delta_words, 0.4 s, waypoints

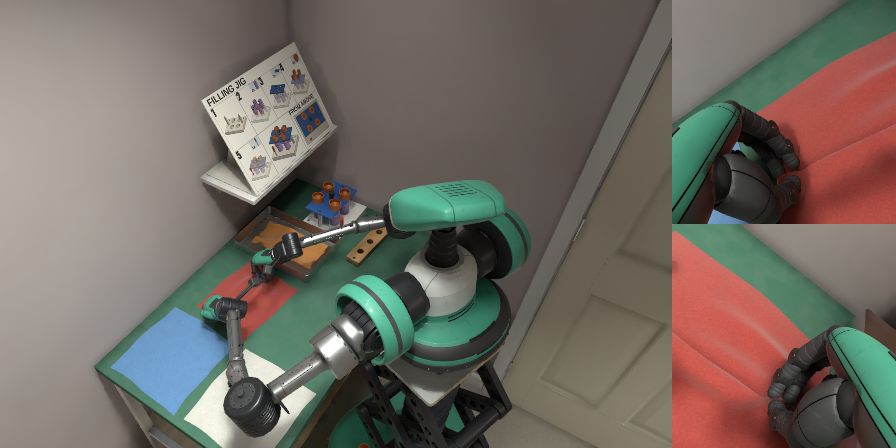R -222 1261 1024, -4 100 -6, -86 -1 50, 0, tips 16 37 120, 22 50 122, 6 52 120, -10 40 62, -21 39 57. L -322 1260 877, 7 99 15, 80 3 -59, 4, tips 16 -37 121, 23 -57 124, 6 -55 122, -10 -40 63, -21 -39 57. Base. Camera 1273, 1 70 71, 100 -1 0

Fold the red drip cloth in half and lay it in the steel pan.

R right 0 tipaway 0 open 1t502518494i498487497m499489498r500500496l500500497 L left 1 close 4t502478492i498511496m500509497r500500498l500500498 B500500500
